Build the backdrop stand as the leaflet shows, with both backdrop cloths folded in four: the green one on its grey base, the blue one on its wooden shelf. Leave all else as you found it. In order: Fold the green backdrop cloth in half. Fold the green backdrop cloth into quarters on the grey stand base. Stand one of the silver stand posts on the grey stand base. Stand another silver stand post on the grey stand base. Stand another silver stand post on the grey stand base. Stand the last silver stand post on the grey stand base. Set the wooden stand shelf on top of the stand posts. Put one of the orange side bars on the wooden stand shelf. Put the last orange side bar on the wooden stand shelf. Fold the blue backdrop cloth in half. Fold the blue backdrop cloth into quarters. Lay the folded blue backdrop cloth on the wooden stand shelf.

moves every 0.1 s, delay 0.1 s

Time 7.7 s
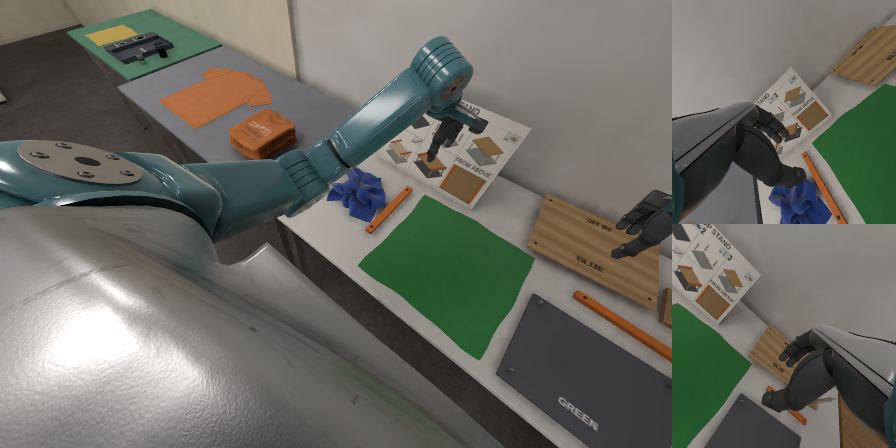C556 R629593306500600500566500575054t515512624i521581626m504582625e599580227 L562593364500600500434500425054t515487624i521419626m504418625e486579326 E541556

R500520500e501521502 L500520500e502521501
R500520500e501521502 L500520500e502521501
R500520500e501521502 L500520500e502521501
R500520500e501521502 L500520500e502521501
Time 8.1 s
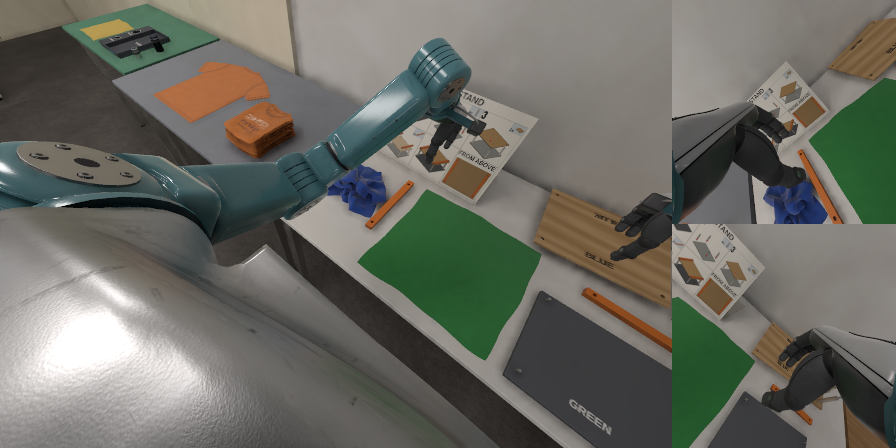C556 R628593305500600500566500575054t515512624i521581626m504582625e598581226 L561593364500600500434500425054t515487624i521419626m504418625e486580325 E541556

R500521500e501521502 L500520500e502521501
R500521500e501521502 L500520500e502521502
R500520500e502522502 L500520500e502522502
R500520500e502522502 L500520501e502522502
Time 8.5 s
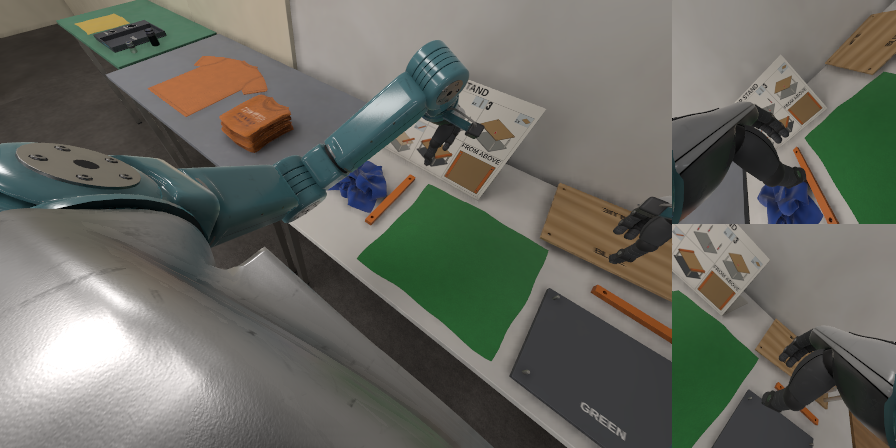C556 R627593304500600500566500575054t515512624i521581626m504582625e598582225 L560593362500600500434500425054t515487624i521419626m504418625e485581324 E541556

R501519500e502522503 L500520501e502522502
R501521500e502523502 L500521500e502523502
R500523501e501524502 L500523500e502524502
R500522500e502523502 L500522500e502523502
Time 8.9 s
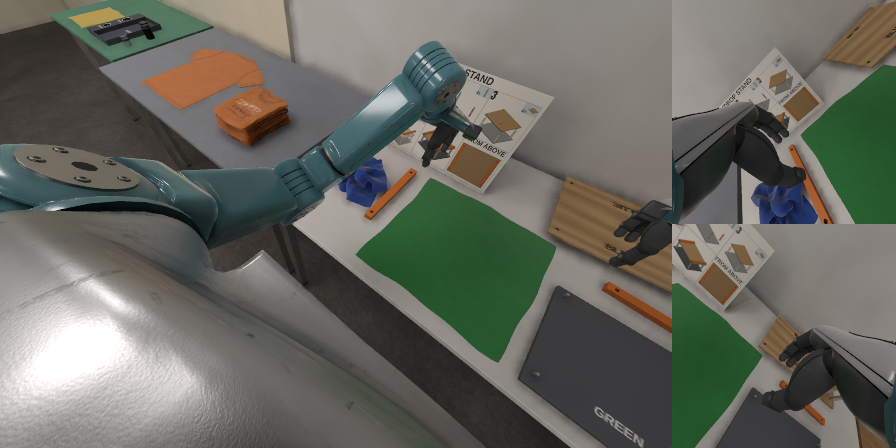C556 R626593302500600500566500575054t515512624i521581626m504582625e597582224 L559593361500600500434500425054t515487624i521419626m504418625e484582323 E541556

R500521500e502523502 L500521500e502523502
R500521500e502523502 L500521500e502523502
R500520500e502523503 L500520500e503523502
R500520500e502523503 L500521500e503523502
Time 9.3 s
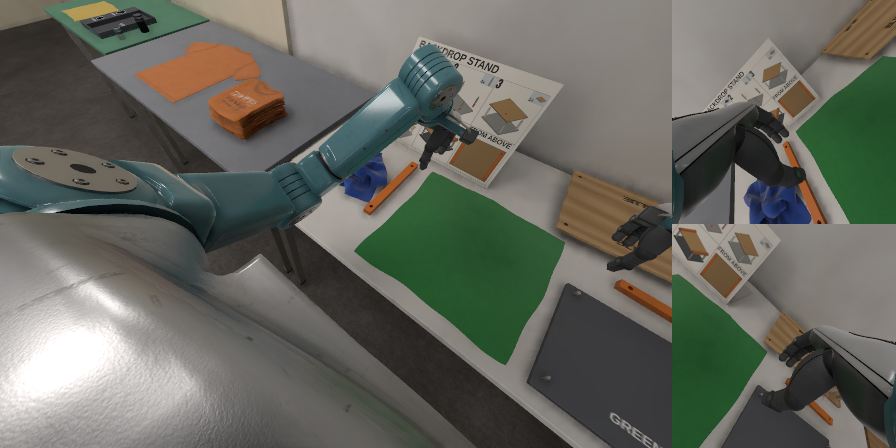C556 R624593300500600500566500575054t515512624i521581626m504582625e596584223 L557593359500600500434500425054t515487624i521419626m504418625e483583322 E541556

R500521500e502523503 L500521500e503523503
R500521500e502524503 L500521500e502523503
R500521500e502524503 L500520500e503523503
R500520500e502523503 L500520500e503523503
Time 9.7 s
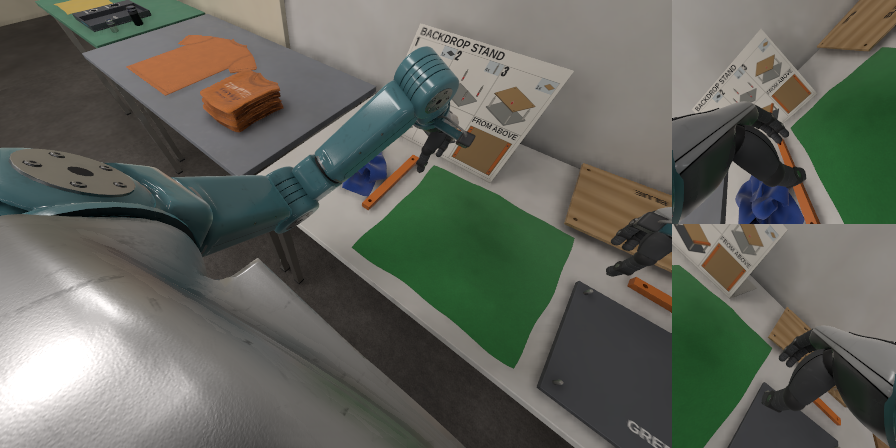C556 R622593298500600500566500575054t515512624i521581626m504582625e595585221 L555593356500600500434500425054t515487624i521419626m504418625e481584321 E541556

R500519500e503523503 L500520500e503523502
R500520500e502523503 L500520500e503524502
R500521500e502524503 L500520499e503524502
R500519500e503523504 L500519500e504523503
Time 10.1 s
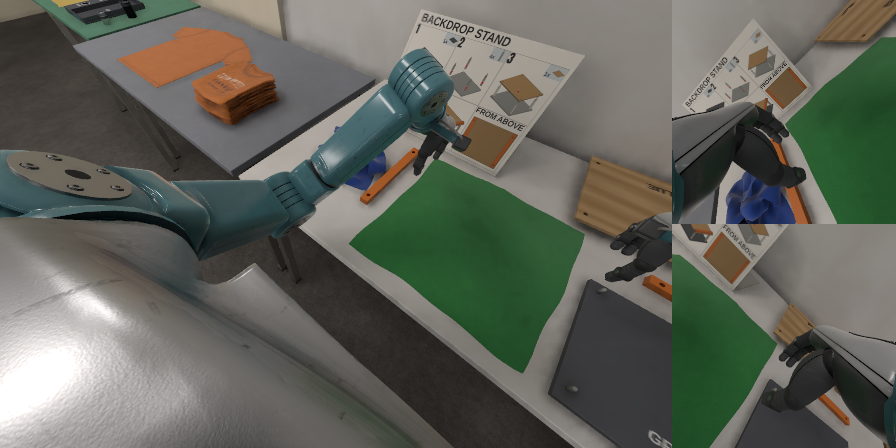C556 R620592295500600500566500575054t515512624i521581626m504582625e593586220 L552592354500600500434500425054t515487624i521419626m504418625e480586319 E541556

R500516500e504522505 L500516500e505522504
R500512500e504519506 L500512500e505519505
R499509500e502514505 L500509500e504514503
R499505500e500508502 L500506500e502508501
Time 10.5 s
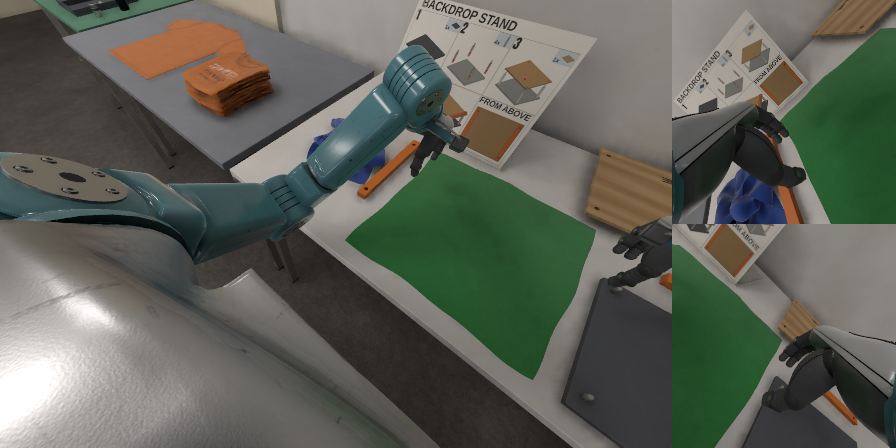C556 R617590292500600500566500575054t515512624i521581626m504582625e592587219 L550590351500600500434500425054t515487624i521419626m504418625e479587318 E541556

Re499503501 Le501503499
hold
hold
L500501500 E499500
E486493
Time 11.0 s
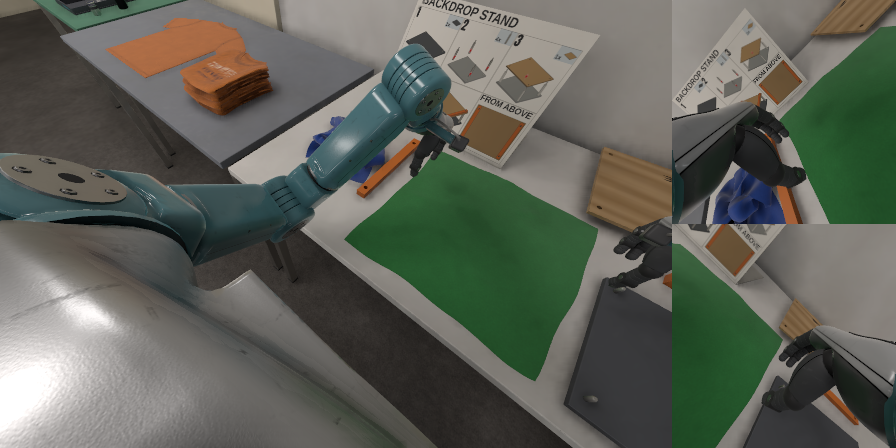C556 R617590292500600500566500575054t515512624i521581626m504582625e592588219 L550590351500600500434500425054t515487624i521419626m504418625e480588317 E541556

E459480
E425463
E398449
E384443
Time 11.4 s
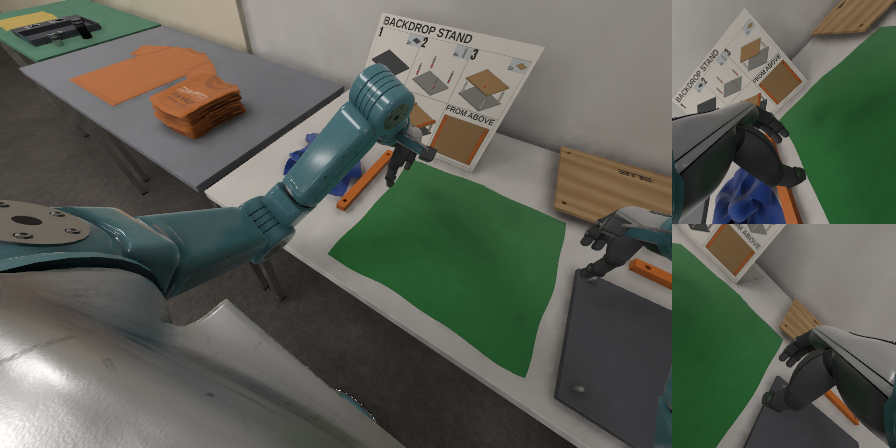C552 R606591307500600500554500584054t515512624i521581626m504582625e593589231 L531591355500600500446500416054t515487624i521419626m504418625e467589312 E533552

E389445
E411456
E445473
hold
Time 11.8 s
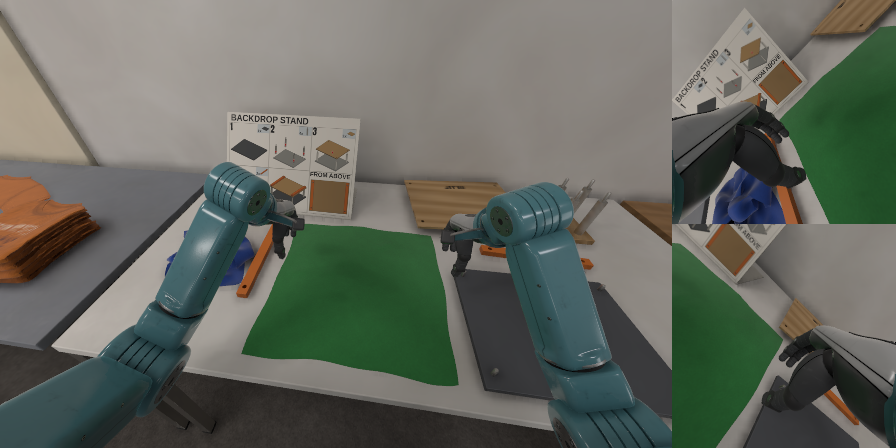C538 R559596342500600500509500600054t515512624i521581626m504582625e582595269 L470596350500600500491500400054t515487624i521419626m504418625e433594282 E505538

hold
hold
hold
hold
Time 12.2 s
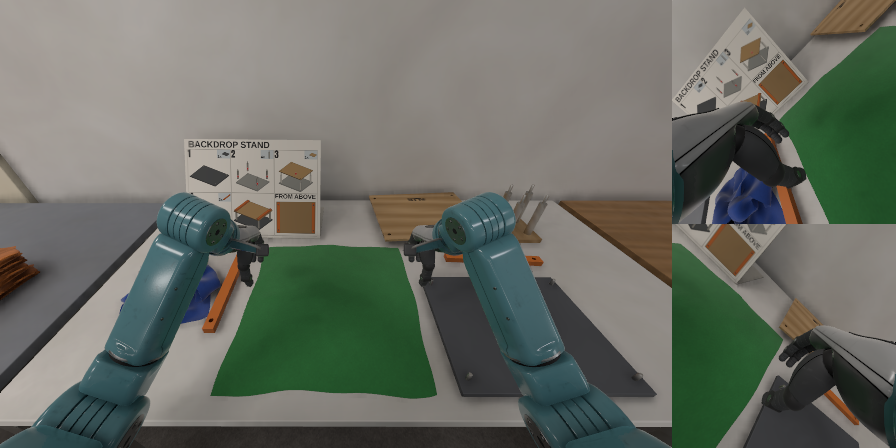C536 R548597347500600500499500600054t515512624i521581626m504582625e578596275 L459597346500600500501500400054t515487624i521419626m504418625e429595275 E500536

hold
R499511499 L499511500
R499522499 L498522500
R498529499 L498529500
R497531499500501500500 L498531500500501500500
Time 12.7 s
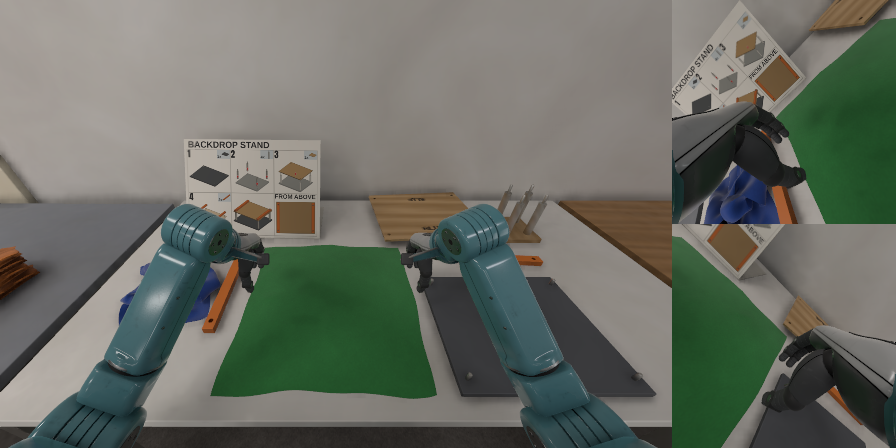C536 R548603346500600500499500600054t515512624i521581626m504582625e578598273 L459604346500600500501500400054t515487624i521419626m504418625e428597272 E500536

R497533498 L498533500
R497532498 L499532501
R498528499 L499528500
R499523500499500500500 L499522500499500500500
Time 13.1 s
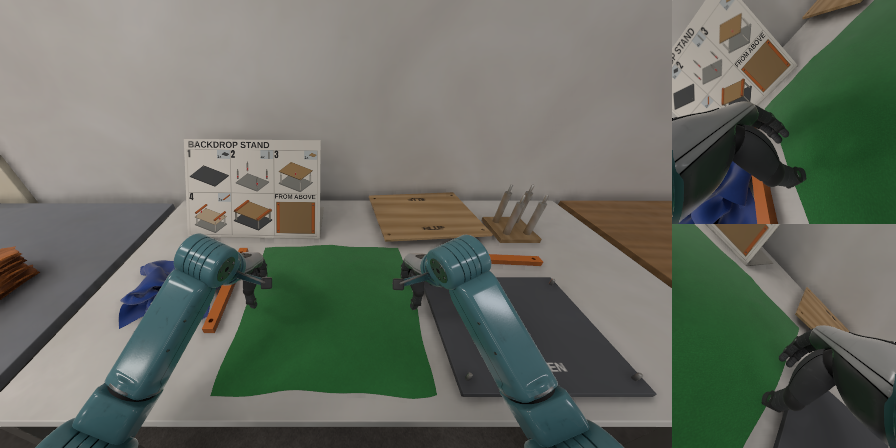C536 R547617346500600500500500600054t515512624i521581626m504582625e578603267 L458617346500600500500500400054t515487624i521419626m504418625e427602266 E500536

R500516500 L499516500
R500509500 L500510500
R500508499m500500501
hold
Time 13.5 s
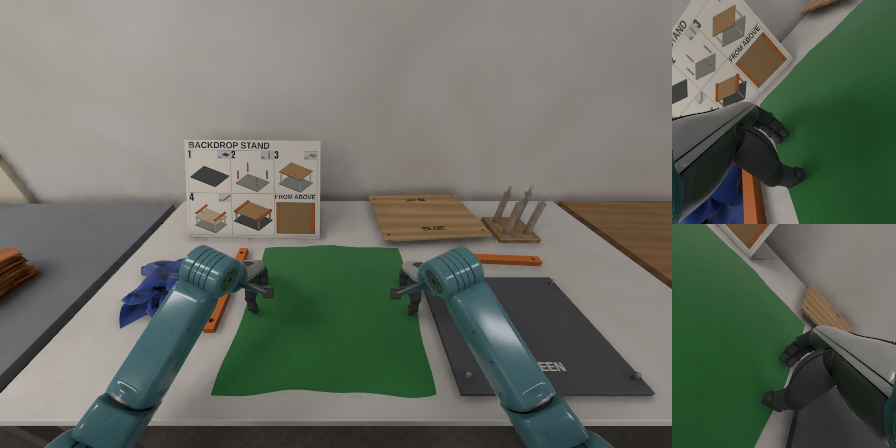C536 R546622346500600500500500600054t515512624i521581625m504582625e578605265 L458622347500600500500500400054t515487624i521419625m504419625e427604264 E500536

hold
R500507499t500505500i500495500m500495501 Lt500496500i500505500m500505500
R500506499
Ri500495500m500495500 L500506500
Rt500505500i500495500m500495500 Lt500495500i500505500m500504500
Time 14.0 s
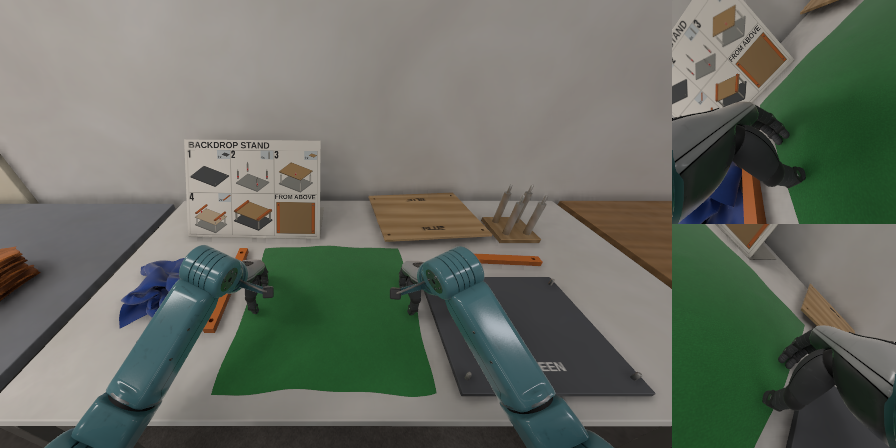C536 R546621346500600500500500600048t515514624i521577626m504578625e578604265 L458621347500600500500500400049t515486624i521421625m504423625e427604264 E500536

R500505500i500495500m500495500 L500506499i500505500m500504500
Rt500504500i500495500 Lt500496500i500505500m500504500
Rt500504500i500495500m500495500 Lt500496500i500505500m500504500
Rt500505500i500495500m500496500 Lt500495500i500505500m500504500
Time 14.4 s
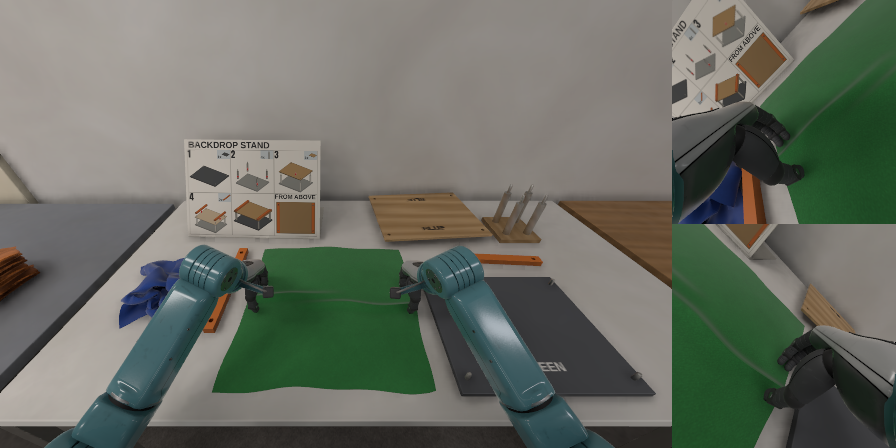C536 R546621346500600500500500600041t515517624i521573626m504573625e578604265 L458621347501600500500500400042t515483624i521425625m504427625e427603264 E500536

R500506499i500494500m500495500 Li500505500m500504500
Rt500505500i500494500m500496500 Lt500495500i500505500m500504500
Rt500505500i500494500m500496500 Lt500495500i500505500m500504500
R500505499t500505500i500494500m500496500 Lt501495500i500505500m500504500
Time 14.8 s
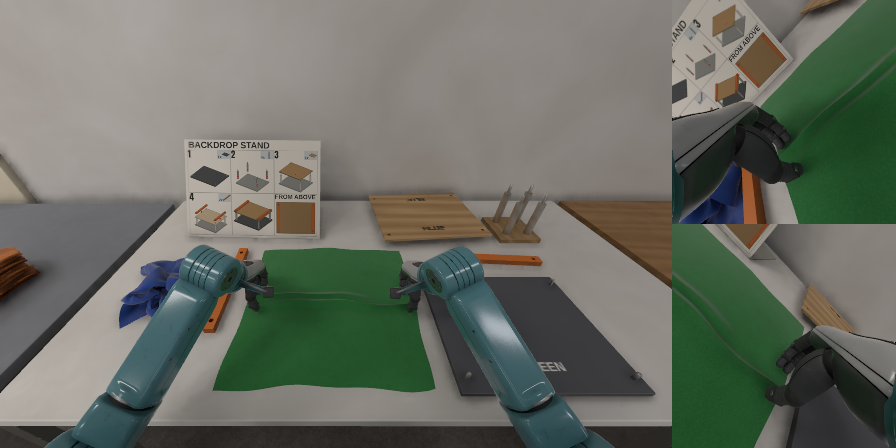C536 R546621346500600500500500600031t515521625i521567626m504567625e578604265 L458621347501600500500500400034t515480625i521430625m504432625e427604264 E500536

Rt500505500i500494500m500496500 Lt501495500i500505500m500504500
Rt500506500i500494500m500496500 Lt501494500i500505500m500504500
Rt500506500i500494500m500495500 L500505499t500494500i500505500m500504500
R500506500t500506500i500494500 Lt500494500i500505500m500504500
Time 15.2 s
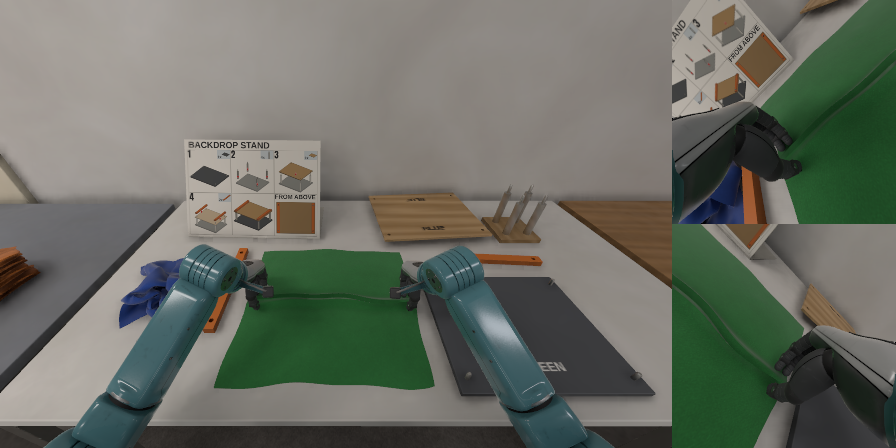C536 R546621346500600500500500600021t515526625i521561626m504562625e578604265 L458621347501600500500500400025t515475625i521436625m504436625e427603264 E500536

Rt500506500i500494500m500495500 L500506500t500494500i500505500m500504500
Rt500506500i500494500m500495500 Lt500494500i500505500m500504500
Rt500506499i500494499m500495500 Lt500493499i500505500m500504500
Rt500507500i500494499m500495500 Lt500493499i500506500m500504500
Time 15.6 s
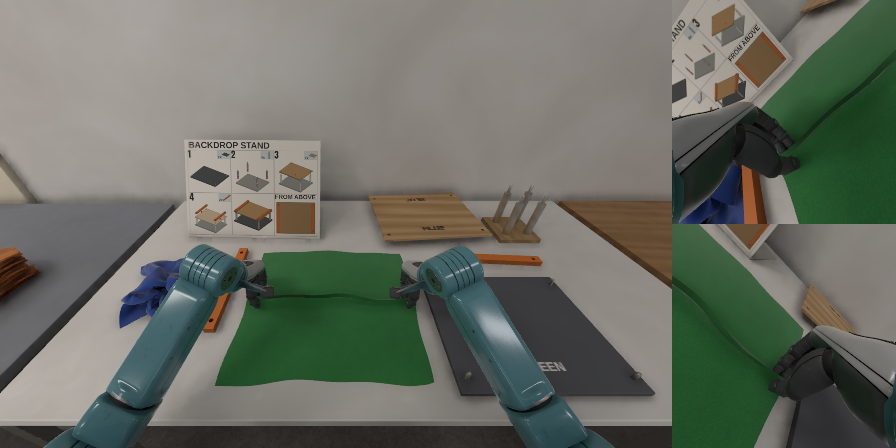C536 R546621346500600500500500600008t515532625i521554626m504556625e578604265 L458621347501600499500499400015t515471625i521441626m504441625e427603264 E500536

R501505500i500494499m500495500 Lt500493499i500506499m500504500
Rt501505500m500495500 Li500507500m500505500
Rt501502499m500495500 Lt500496500i500501499m500505500
Ri500497499m500495500 Lt500496500m500505500
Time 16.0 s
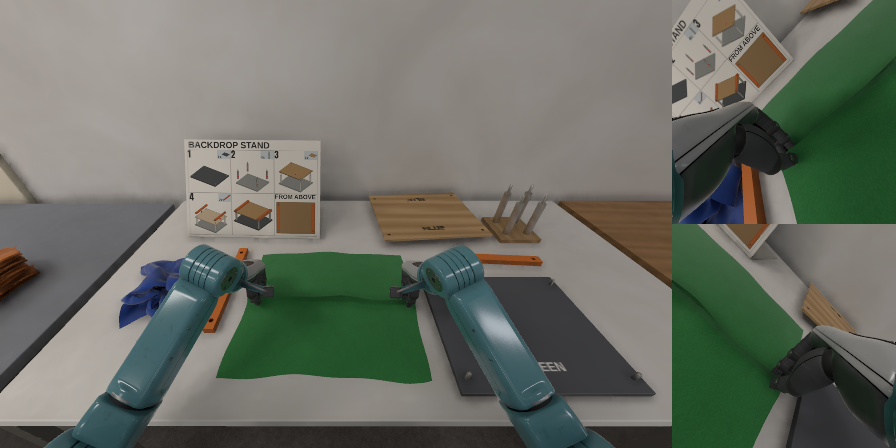C536 R546621346500600499500501600000t515535625i521549625m504551626e578604265 L458621347501600500500500400002t515464624i521448626m504446625e427603264 E500536

Rt501511497i500495498m500498498 Lt500496500m500505500
Rt502518495i499491497m500498498 Lt500495500m500505500
Rt502524492i498488495m500496497 Lt501497499i500501500m500501500
R500506499 Lt501489496i500507498m500503498
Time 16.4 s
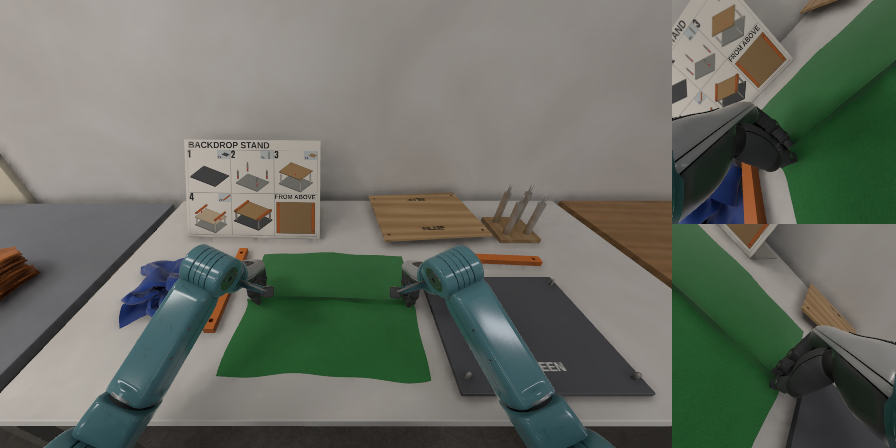C536 R546621346500600499500501600000t515536625i521549625m504550625e578604265 L458621347500600500500500400000t515462625i521445625m504451626e427603264 E500536

Rm501495497 Lt502482493i499512496m500505497
Ri502486494 Lt502480493i499512496m500507497
R502505500 L499505500
Li499511495m501506497
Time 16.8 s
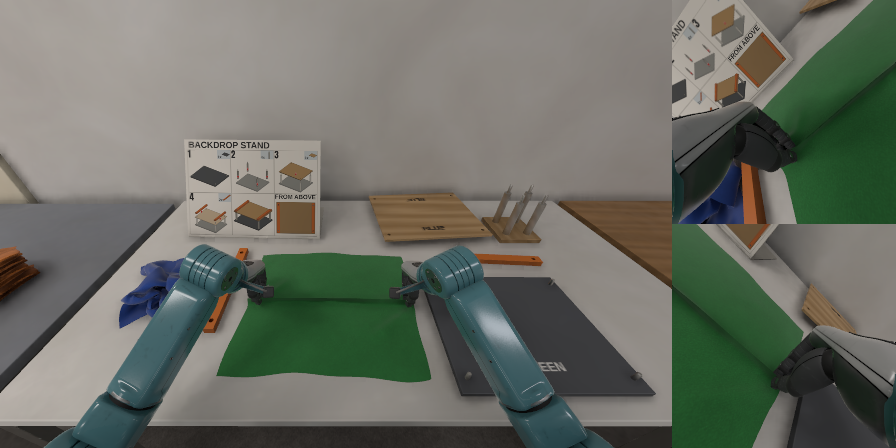C536 R546621346500600499500501600000t514536625i519549625m504550625e578604265 L458621347500600499500499400000t515461624i521447625m503451625e427603264 E500536

Li499512495
Lt502480492m501506497
hold
L500505500
R499502500 L501501500
R497497500 L502497500
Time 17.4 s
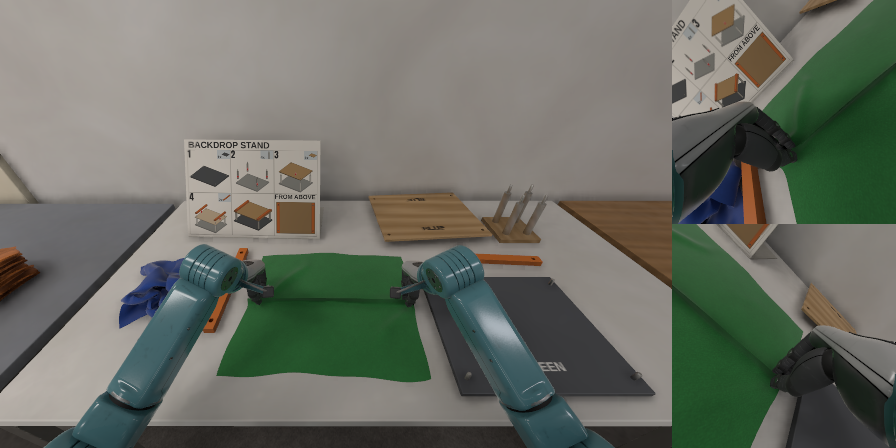C536 R546621346500600499500501600000t515537625i521549625m505550625e578604265 L458621346500600499500499400000t515461624i521447625m503451625e427603264 E500536

R496490500 L503490500
R497484500 L503484500
R498484500 L503484500
R500488500 L501488500
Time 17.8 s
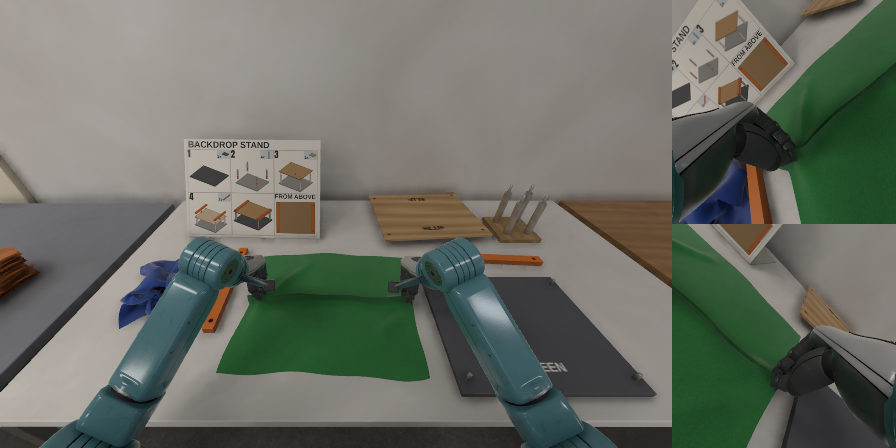C536 R545617346500600499500501600000t515537625i521550625m505549624e577603266 L459617346500600499500499400000t515461624i521447625m503451625e428602266 E500536

R500493500 L500493500
R500497500 L500497500
hold
hold
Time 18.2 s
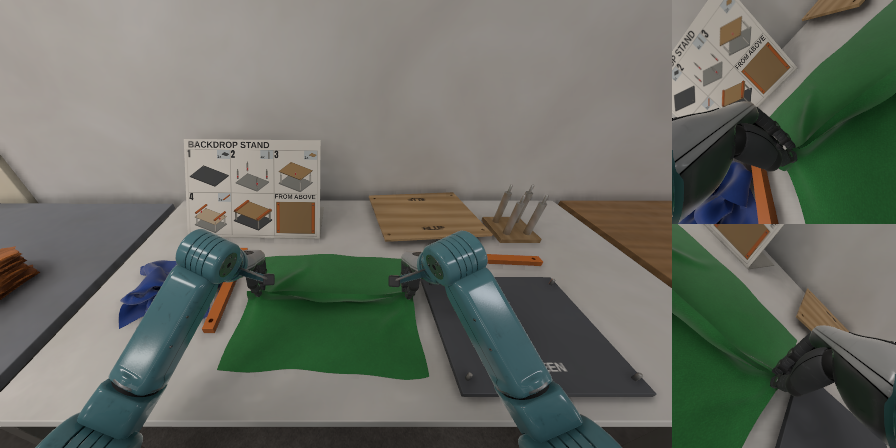C536 R545614346500600499500501600000t515537625i521550625m505549624e577602268 L459614346500600499500499400000t515461624i521447625m503451625e428601267 E500536

hold
hold
R500490505e505493509 L500491505
R500479511e508484518 L500479510
R501468517501500500500e504478525 L500468515501500500500
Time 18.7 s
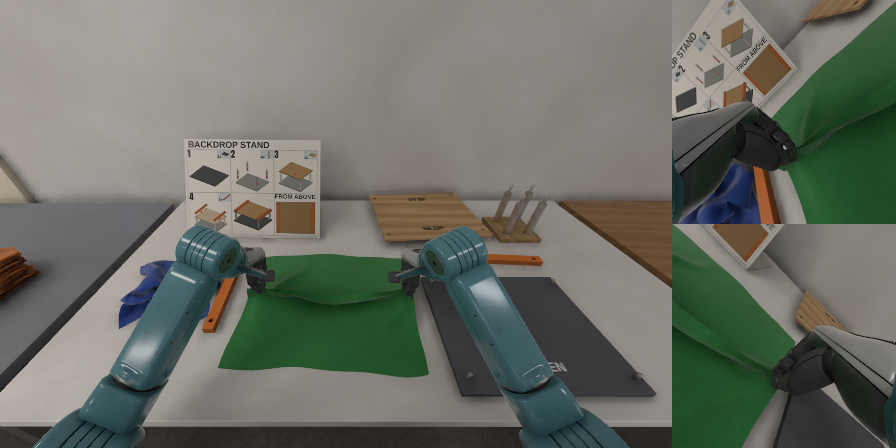C536 R545611347500600499500501600000t515537625i521550625m505549624e577601269 L459611348500600499500499400000t515461624i521447625m503451625e428600268 E500536

R500461520 L500461518
R500456522e499469530 L500457521e501470530
R500456523e502464529 L500456522e497464530
R501458524501500501500e499464526 L499458523501500501500e500464527
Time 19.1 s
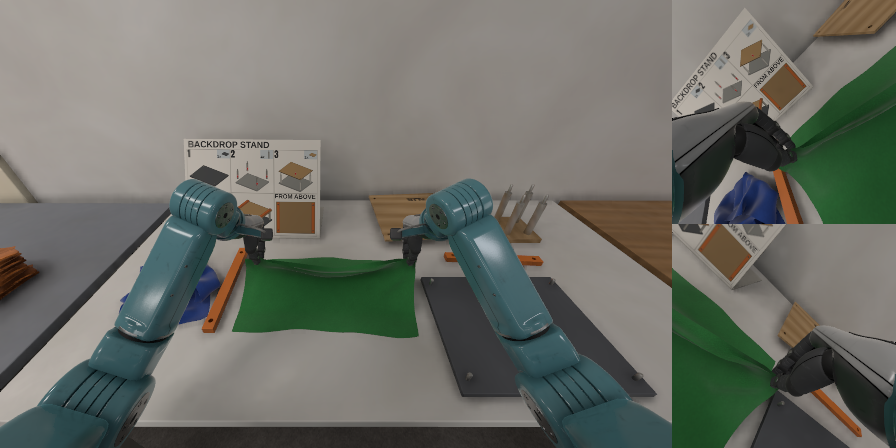C536 R545594356500600500500500600000t515537625i521550625m505549624e578590281 L459594356500600500500500400000t515461624i521447625m503451625e430591279 E500536

R501460525e498463523 L500460524e501463524
R501464525e500462521 L500464525e500462522
R502469523 L498469523e502466518
R502480515 L498480515
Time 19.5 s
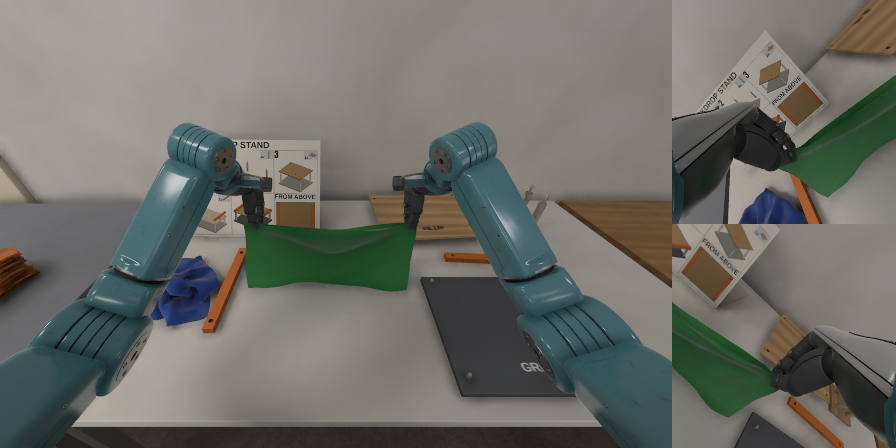C536 R545578366500600500500500600000t515537625i521550625m505549624e577574292 L459578366499600500500500400000t515461624i521447625m503451625e430574290 E500536

R501493506
R501508493 L500508493
R500520482 L500520482
R500526473 L499526473
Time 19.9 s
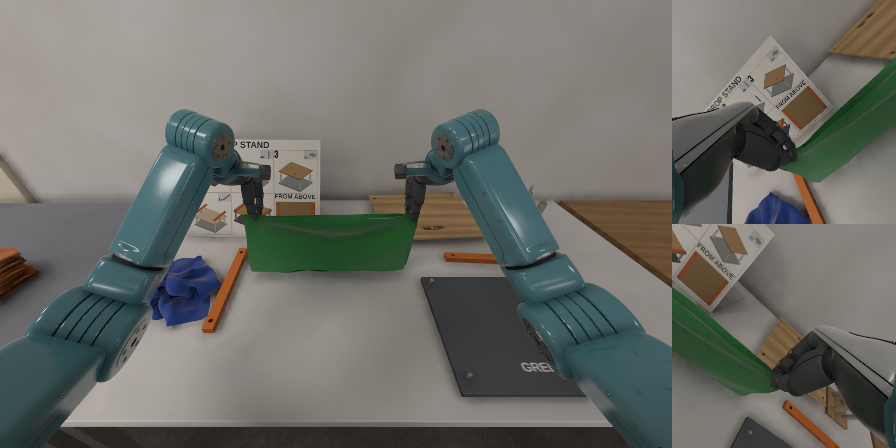C536 R546577367499600500500500600000t515537625i521550625m505549624e577570293 L459577366499600500500500400000t515461624i521447625m503451625e430570292 E500536

R500527468 L499527468
R500527465 L500528466
R500528465 L500528465
R500528465 L500528465
